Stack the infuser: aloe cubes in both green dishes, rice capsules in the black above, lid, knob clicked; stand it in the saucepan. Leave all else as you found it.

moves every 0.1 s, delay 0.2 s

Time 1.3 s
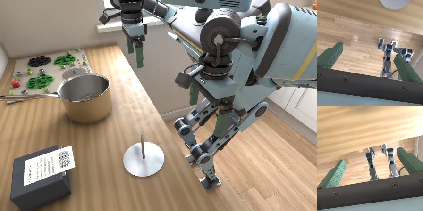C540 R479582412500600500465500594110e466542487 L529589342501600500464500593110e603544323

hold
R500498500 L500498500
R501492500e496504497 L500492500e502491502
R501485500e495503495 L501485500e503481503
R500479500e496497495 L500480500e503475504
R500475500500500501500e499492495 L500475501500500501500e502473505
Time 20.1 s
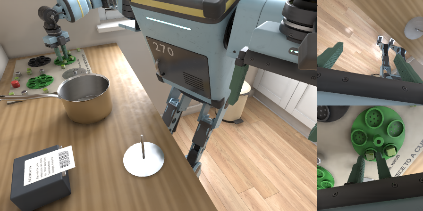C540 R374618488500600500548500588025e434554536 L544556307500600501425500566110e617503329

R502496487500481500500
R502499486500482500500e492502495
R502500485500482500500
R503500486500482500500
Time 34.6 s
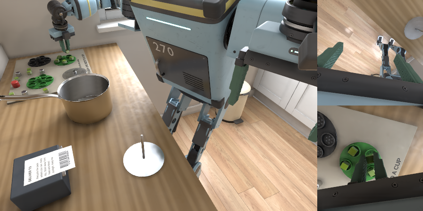C540 R372616507484598514564500577016e445557541 L544556307500600501425500566110e617503329

R500509500500499500509e499504499
R500504500
R500501500500500500500
hold
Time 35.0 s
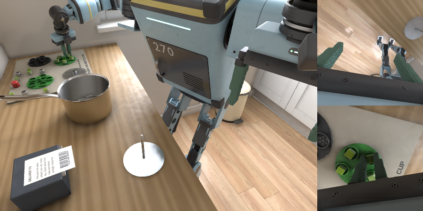C540 R372621507484598513563500578017e445559541 L544556307500600501425500566110e617503329

hold
R500500500
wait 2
R500493500500500501500
R499485498501500502500
R497482488506500507500
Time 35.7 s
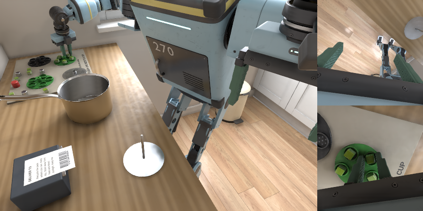C540 R372622507484598513563500578025e445558541 L544556307500600501425500566110e617502329

R495483479510500512509e490497496
R496489478509500511500e488498495
R497497483506500508500e489499495
R498500491503500504500
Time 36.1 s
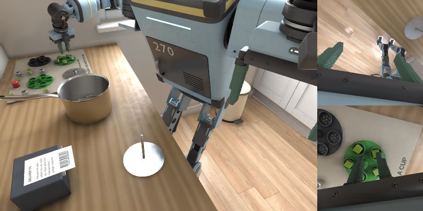C540 R370615502474594521563500578033e443557540 L544556307500600501425500566110e617503329

hold
hold
hold
R500504500500500500491
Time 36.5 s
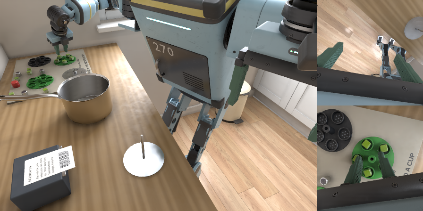C540 R369614498467591527563500577034e440556539 L544556307500600501425500566110e617503329

R500508500
R500513500
R501516500
R501514500
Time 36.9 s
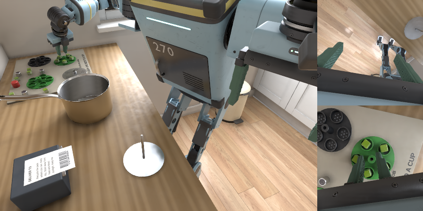C540 R370615498467591527563500577025e440556539 L544556306500600501425500566110e617503329

R500509500
R500504500
hold
hold
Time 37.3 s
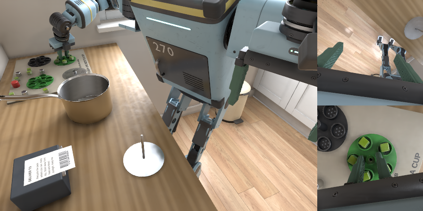C540 R370621498467591527563500577025e439556538 L544556307500600501425500566110e617503329

R500500500500500500489
hold
hold
hold
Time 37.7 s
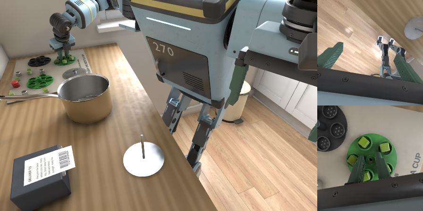C540 R370621498467591527563500577018e439556538 L544556307500600501425500566110e617503329

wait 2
R500495500
R500488499e502502501
R501478497500499500500e503502501
R503472491500497500500e502501501
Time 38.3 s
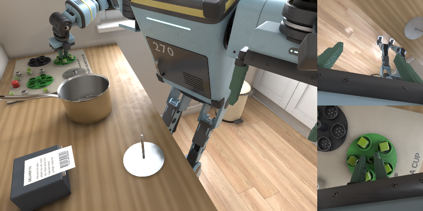C540 R370620498467591527563500577017e439556539 L544556307500600501425500566110e617503329

R510479475500495500500e493500496
R514489458500493500500e482497491
R517497449501492500500e473497486
R518499448500491500500
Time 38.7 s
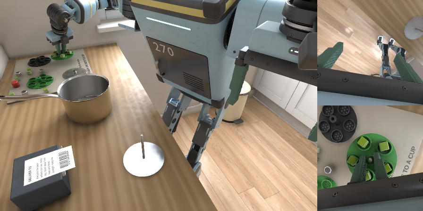C540 R373611490466591524559500581017e439556538 L544556307500600501425500566110e617503329

R518495449500491500500
R518490450500492499500
R517480454499492499500
R516471457499492500500
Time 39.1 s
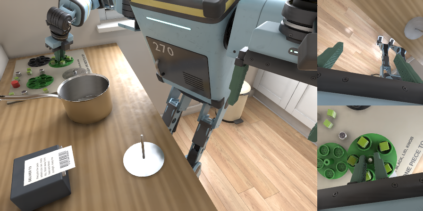C540 R380609467463590520547500588017e426554531 L544556307500600501425500566110e617503329

R518470458500492500500
R520472457500491500500
R521477455500491500500
R523483454500492500500
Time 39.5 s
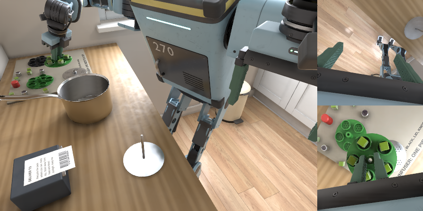C540 R388597448461591515536500593017e413550518 L544556307500600501425500566110e617502329

R526489453500492500500e473481451
R529494454500492500500e478480447
R531496455500492500500e482483444
R532498455500491499500e487487441
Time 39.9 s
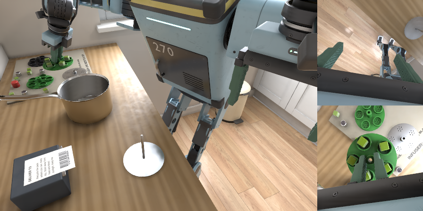C540 R399590428459590510524500597017e400543498 L544556307501600501425500566110e617503329

R534499456499491499500e492488441
R536499458499491500500e496488442
R537499460500492500500e502482441
R539500461500492500500e508478441
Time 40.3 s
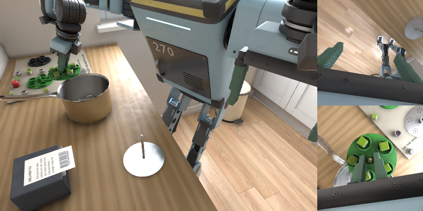C540 R414589408458591504511500599017e394536472 L544556306500600501425500566110e617503329

R540501462500491500500e513485441
R540502463500491499500e515494445
R541502464500492499500e518497447
R542500465499492500500e523494449
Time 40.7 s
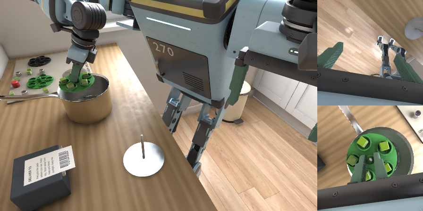C540 R431590391457590500498499600017e397529445 L544556306501600501425500566110e617503329

R543499466499491500500
R543497466499491500500
R543495466500492500500e531494459
R543493467500492500500e536483464
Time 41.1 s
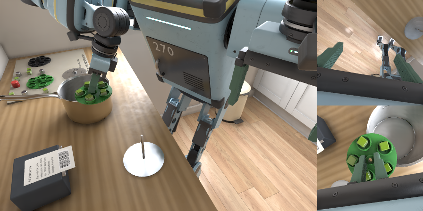C540 R449589375458591494485500599017e407527422 L544556306500600501425500566110e617502329

R542494466500491500500e539483468
R539498468500491500500
R532509474500493499500
R523518481499494499500
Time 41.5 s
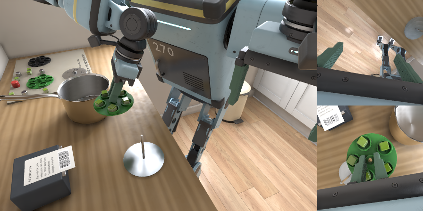C540 R468587360459590489473499596017e423522405 L544556307500600501425500566110e617503329

R513518488499496500500
R506512494499498500500
R502506498
R500502500500499500500
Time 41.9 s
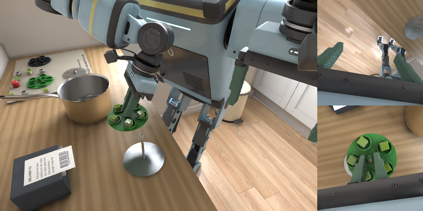C540 R477593352460590485465500594017e433526396 L544556306500600501425500566110e617503329

hold
hold
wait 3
Re496512499
Re495518498
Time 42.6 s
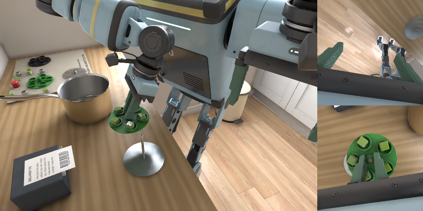C540 R477594352460591485464500593017e433527396 L544556307500600501425500566110e617503329

R500500500e496518498
R502500497e502508497
R506500493e508496496
R511500487
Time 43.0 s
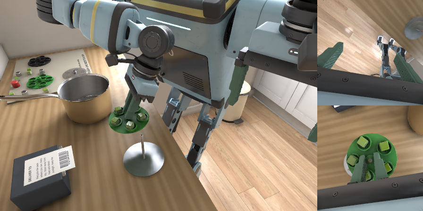C540 R477594352460591485464500593017e431533395 L544556307500600501425500566110e617503329

R516500481
R518500478
R517501478
R512501484
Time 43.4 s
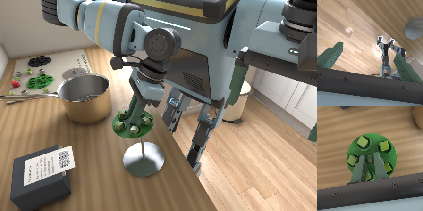C540 R481594347460591485465500593017e437532392 L544556307500600501425500566110e617503329

R507501491
R503503496
R501505499
R500508500
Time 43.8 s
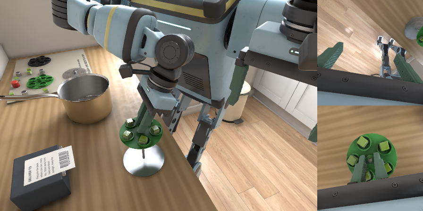C540 R487595339460591485464500593017e445534388 L544556306500600501425500566110e617503329

R500511500
R500518500
R500526501
R500532500e501521497
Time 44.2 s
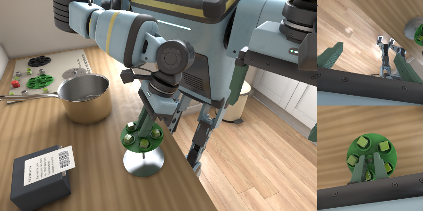C540 R487598339460590485464500593017e445535388 L544556307500600501425500566110e617503329

R501535500e501527497
R501534500
R500529500
R500520500
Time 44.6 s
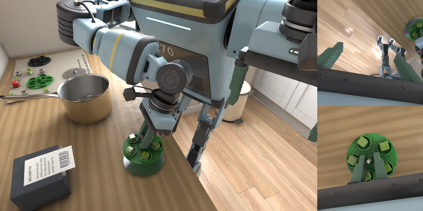C540 R487612339460591485464500593017e445544386 L544556307500600501425500566110e617503329

R500513501500500500510
R500506500500500500508
hold
hold
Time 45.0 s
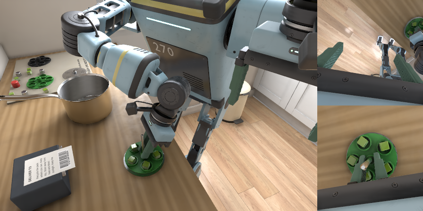C540 R487622339460590485464500593020e446550386 L544556307500600501425500566110e617503329

hold
hold
R500494500
R500486500
R500473500
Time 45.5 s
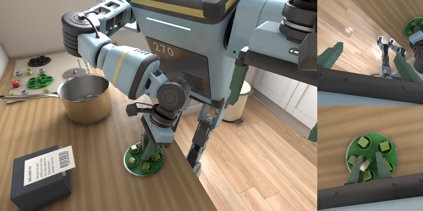C540 R487622339460591485464500593025e447550386 L544556307500600501425500566110e617503329

R500462500
R499454501501499499500
R496452503502498498509
R483464512502497497500
